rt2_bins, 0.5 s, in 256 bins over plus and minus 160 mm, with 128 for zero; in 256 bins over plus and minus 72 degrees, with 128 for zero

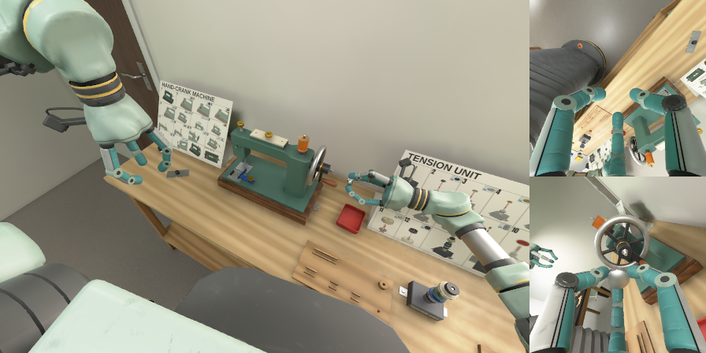R 573 -89 225, 17 98 -11, 12 -14 -98, 28, tips 0 -23 146, 20 11 147, -18 10 146. L 305 349 398, -1 0 -100, 50 86 0, 40, tips 0 28 146, 24 -14 147, -24 -14 146. Base. Head 19 48. Camera 100 26 700, 63 22 -74, 32 -95 0

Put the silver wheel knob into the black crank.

0 140 139 124 136 135 128 231 128 128 128 128 128 128 128 128 128 128 128 128 128 128 128 184 128 128 128 128 128 128 128 128 128 128 128 128 128 128
